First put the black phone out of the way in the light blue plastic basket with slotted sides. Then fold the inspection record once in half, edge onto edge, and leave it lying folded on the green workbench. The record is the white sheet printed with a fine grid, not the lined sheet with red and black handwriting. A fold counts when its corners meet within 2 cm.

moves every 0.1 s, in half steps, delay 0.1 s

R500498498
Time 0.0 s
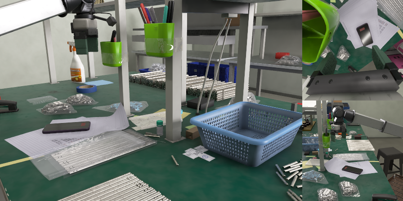C515 R443521486500600500488500401094e427479468

R494504494500498500500
R486516490500496500500
R469534481500494500500
R455550473500492500500
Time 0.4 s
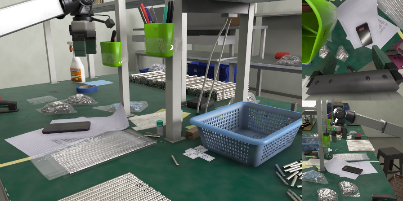C515 R440525484500600499491499400094e424483466

R445562468502488500500
R439570468502486500500
R435574466500486500500
R435572466500486500500
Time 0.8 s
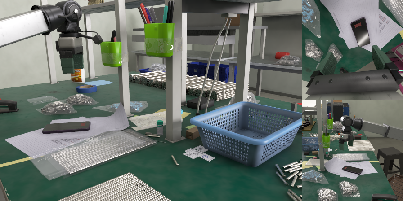C515 R427540478500600500500500400094e412496459

R437572464500486500500
R437574464500486500500
R439570466500488500500
R443564470500488502500
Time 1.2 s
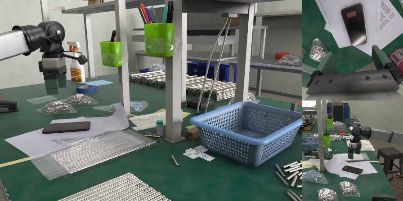C515 R416554472501600500509500400094e402507453

R455550475502490502500
R467536481500494500500
R482518489500496500500
R494506494
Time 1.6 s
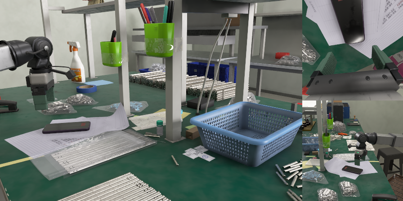C515 R407564467500600500515500401094e393517447

R500500498
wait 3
R500496498
R500494496
hold
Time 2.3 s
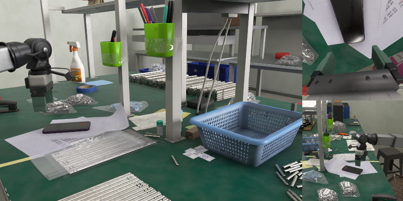C515 R406565467500600500515500401094e392518447

hold
R504498498
R516506500
R532516501
